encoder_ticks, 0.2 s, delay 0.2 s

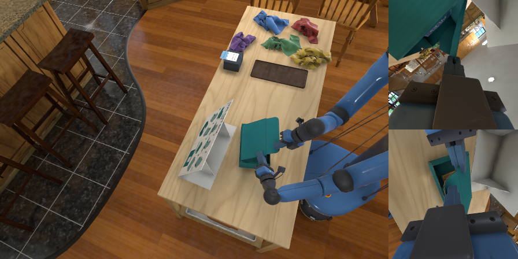R joints -42 37 94 -21 -109 -54, 565 120 215, 47 -3 -88, 88 -7 47, 0. L joints 15 31 62 79 -97 41, 634 140 148, 16 -97 -19, 64 -5 76, 5. Torso joints 557. Base. Camera 844 652 1296, 10 -48 -87, -99 -9 -7
1570,2467,3116,1808,809,1428,0,2221,2403,2753,2951,949,2513,5,557,0,0,2048

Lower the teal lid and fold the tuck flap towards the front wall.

1562,2410,3097,1813,875,1463,0,2222,2402,2736,2959,952,2488,1,557,0,0,2048
